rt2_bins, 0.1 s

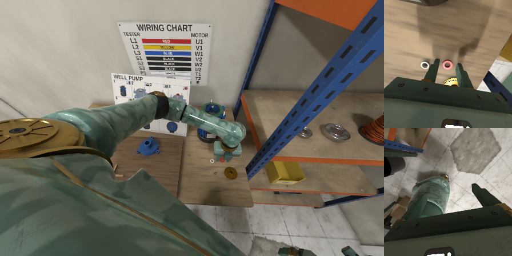R 258 -288 -13, 0 -1 -100, -12 -99 1, 110. L 440 91 12, 0 0 -100, 53 -85 0, 40. Base. Head 36 50. Camera 120 45 593, 52 38 -77, 59 -81 0

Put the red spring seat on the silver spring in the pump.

0 128 128 128 128 128 128 0 128 128 128 128 128 128 255 128 128 128 128 128
